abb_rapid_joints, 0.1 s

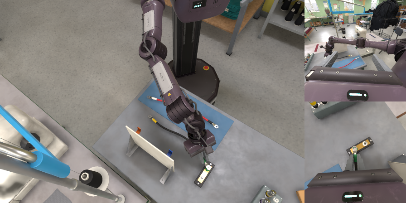R joints 77 18 -56 32 -63 -27 -108, 774 -212 58, 47 12 -88, 24 -97 0, 10. L joints 70 52 -12 144 -65 17 -64, 320 10 425, 28 -91 -29, -96 -26 -11, 110. Torso joints 698. Base. Camera 947 -381 965, -47 3 -88, 23 97 -9
T_ROB_R: MoveAbsJ [77.0,18.5,-55.7,32.5,-63.0,-26.6,-108.3], vmax, fine, tool0;
T_ROB_R: g_MoveTo 9.7;
T_ROB_L: MoveAbsJ [70.1,51.9,-11.9,144.2,-65.3,16.5,-64.2], vmax, fine, tool0;
T_ROB_L: g_MoveTo 110.0;
Set_torso [697.8];
Set_base [0.0,0.0,0.0];

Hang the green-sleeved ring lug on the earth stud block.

T_ROB_R: MoveAbsJ [77.2,18.2,-55.8,31.7,-62.8,-26.4,-108.7], vmax, fine, tool0;
T_ROB_R: g_MoveTo 0.1;
